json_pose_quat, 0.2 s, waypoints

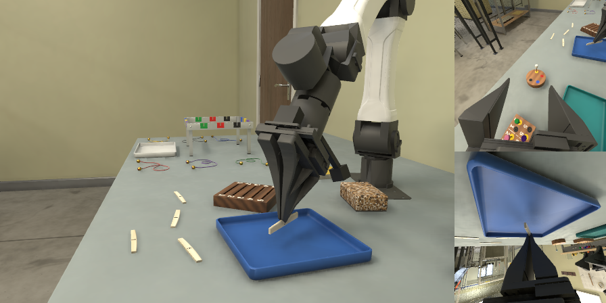R 286 -9 42, 40 51 -76, -80 60 -1, 2. L 321 372 124, 63 -64 -45, -77 -58 -26, 75. Camera 342 460 217, 5 -98 -19, -100 -5 -1
{"right": {"position": [0.286, -0.009, 0.042], "rotation": [0.312, -0.420, 0.839, 0.148], "gripper": 0.002}, "left": {"position": [0.321, 0.372, 0.124], "rotation": [0.130, 0.727, -0.440, 0.510], "gripper": 0.075}}

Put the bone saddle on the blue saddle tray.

{"right": {"position": [0.284, -0.011, 0.028], "rotation": [0.308, -0.420, 0.841, 0.147], "gripper": 0.000}}
